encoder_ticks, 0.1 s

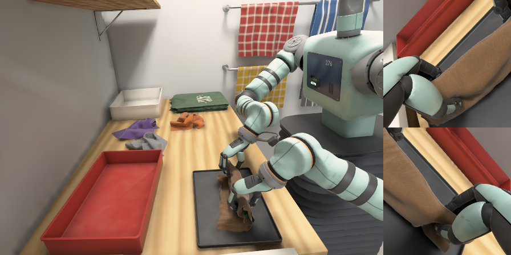R joints 64 1 -62 89 51 -113 116, 443 154 826, -1 9 -100, 100 9 0, 2, tips 13 32 102, 18 48 104, 3 47 104. L joints 10 44 -1 124 67 -93 51, 445 295 827, -2 -9 -100, -99 12 0, 13, tips 14 -27 104, 18 -53 104, 3 -53 105. Torso joints 211. Base. Camera 585 715 1258, -4 -90 -43, -100 6 -5
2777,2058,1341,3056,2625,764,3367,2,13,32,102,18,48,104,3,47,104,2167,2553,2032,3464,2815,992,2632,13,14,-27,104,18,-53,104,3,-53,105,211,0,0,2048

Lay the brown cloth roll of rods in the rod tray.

2765,2057,1334,3066,2619,758,3375,0,13,34,102,18,46,103,3,47,104,2150,2551,2034,3474,2807,1000,2627,0,14,-32,102,18,-51,104,4,-51,104,211,0,0,2048
